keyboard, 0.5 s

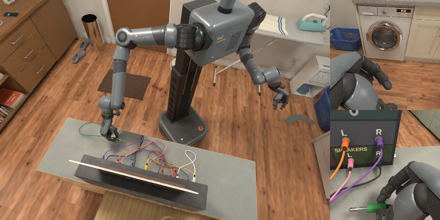R -251 997 412, 45 87 -22, -65 14 -75, 0, tips 15 35 123, 24 58 124, 6 45 63, -14 43 56. L 727 869 579, -1 83 -56, -97 -14 -19, 12, tips 17 -27 123, 25 -66 125, 6 -44 75, -13 -40 67. Base. Camera 1076, 4 85 52, 100 -5 0

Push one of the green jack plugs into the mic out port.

R> d7 r45 s19 e14 x1 thumb 2 0 1
